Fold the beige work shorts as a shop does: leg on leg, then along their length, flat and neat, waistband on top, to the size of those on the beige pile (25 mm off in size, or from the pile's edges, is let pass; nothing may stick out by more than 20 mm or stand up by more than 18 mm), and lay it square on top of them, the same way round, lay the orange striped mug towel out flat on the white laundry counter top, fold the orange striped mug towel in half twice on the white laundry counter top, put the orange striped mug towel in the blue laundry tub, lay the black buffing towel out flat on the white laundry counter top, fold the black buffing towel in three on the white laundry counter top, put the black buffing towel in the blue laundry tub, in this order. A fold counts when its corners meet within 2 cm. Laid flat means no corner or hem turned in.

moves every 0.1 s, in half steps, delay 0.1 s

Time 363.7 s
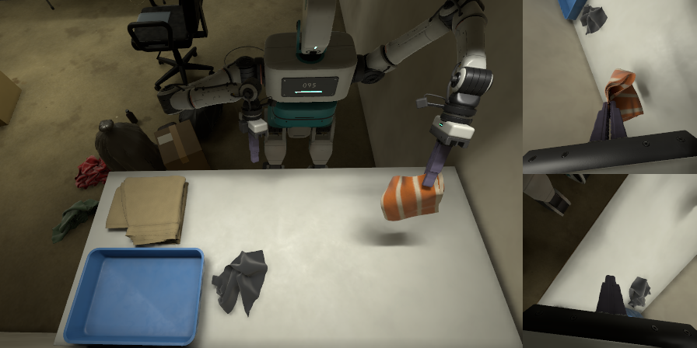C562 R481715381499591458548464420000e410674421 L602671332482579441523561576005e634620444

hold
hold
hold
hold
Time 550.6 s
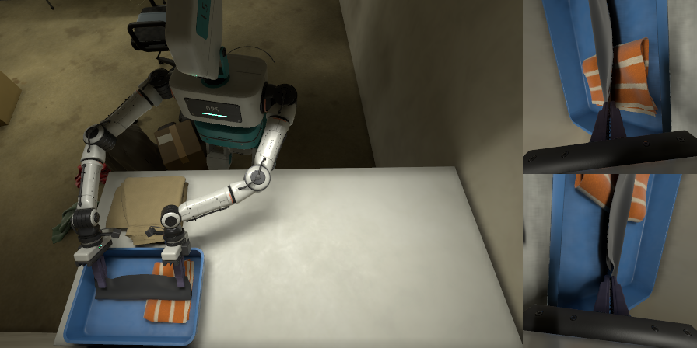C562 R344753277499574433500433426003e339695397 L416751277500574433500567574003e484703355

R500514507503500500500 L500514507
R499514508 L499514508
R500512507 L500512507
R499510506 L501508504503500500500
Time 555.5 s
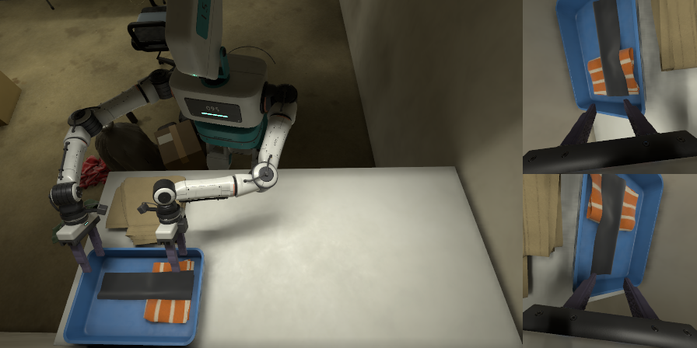C562 R346727293499582443499443418064e331681404 L420727293499583444501556583064e489693351

R518480541509506498507 L531480534509506498507
R522482543509506498500 L535482534509506498500
R524482545510506500508 L538484534509506498508
R526484548510506500500 L539484536509506498500
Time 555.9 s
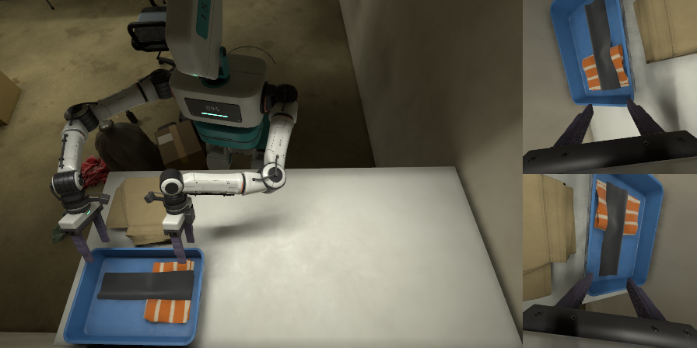C562 R350722302498586448495448415079e329678407 L427722300498586449505551586079e496692350

R528484551509506498507e492478516 L543486538509506498507
R531486554509506498500e492482516 L548486537509506498500e545498496
R533488558509506498508e492488513 L550488537509504498508e556482495
R535490561509506498500 L554488539510504500500e566468498
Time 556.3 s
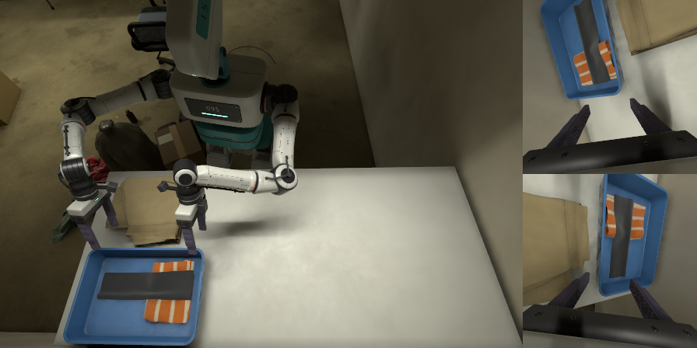C562 R357718313496589454491454412094e328674410 L436718308496589454510546588094e506692348

R537490562509506498507 L557490543510506500507e574464502
R541492564509506498500 L561492545509506498500e572462506
R541492569512506499508e498488504 L565492544509506498508e575460514
R545494574512506499500e498486507 L568494544509506498500e583454521
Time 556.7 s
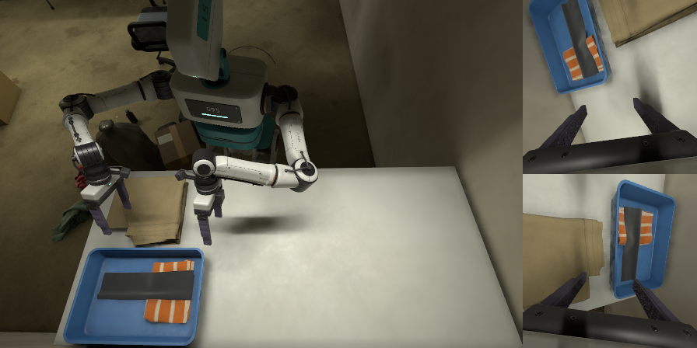C562 R365716327495591459486459410109e326672414 L449716317494591460514541590109e521685349

R547498577509504498507e499488508 L572498546512506499507e587452530
R549498578509506498500e499488506 L575496547512506499500e586456538
R550498577509506498504e503486500 L575496547509506498504e580474540
R543498565509504498500 L562500539509504498500
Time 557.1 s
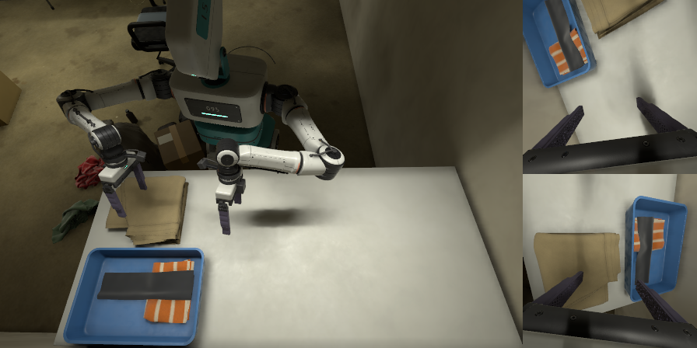C562 R375715344493594465481465408124e325669416 L465715327493594466519535592124e541675355

R533500548507502500500 L546500528507502500500
R516502525 L524500515
hold
R500500500502500499500
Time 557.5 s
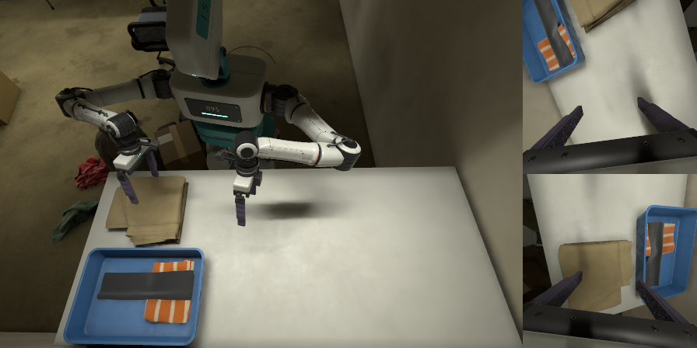C562 R382715354493595469479468408128e326667415 L475714333493595469521531593128e551675361

hold
hold
hold
hold
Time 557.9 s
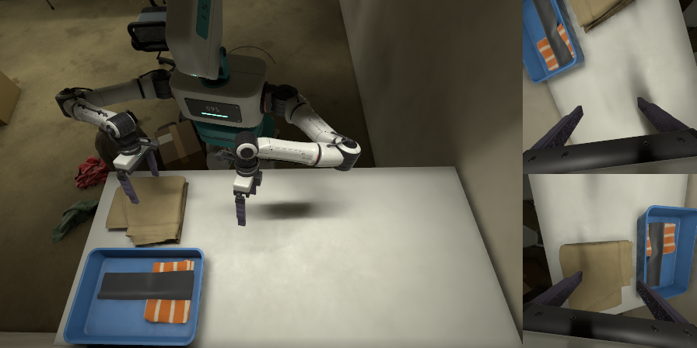C562 R383715355493595470479469407128e326667415 L475715333493595470521531593128e551675360

hold
hold
hold
hold
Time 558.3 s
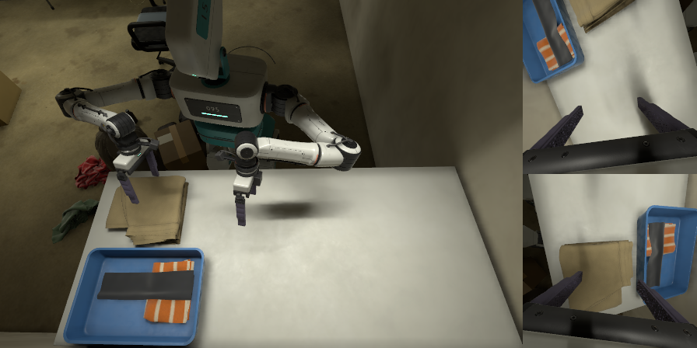C562 R383715355493595470479469407128e326667415 L475715333493595470521531593128e551675360

hold
hold
hold
hold
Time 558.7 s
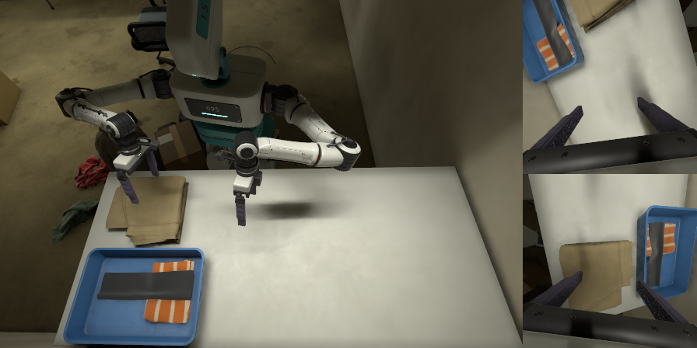C562 R383715355493595470479469407128e326667415 L475715333493595470521531593128e551675360

done
